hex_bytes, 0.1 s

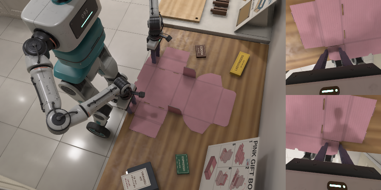R -175 1117 550, 3 100 7, -39 8 -92, 47. L -38 1117 869, -3 100 -7, -39 -8 -92, 47. Base. Camera 1133, -9 87 48, 99 10 0

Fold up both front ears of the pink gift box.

7FB7F17B5816802802A417FD8137B5800800800A44800800800
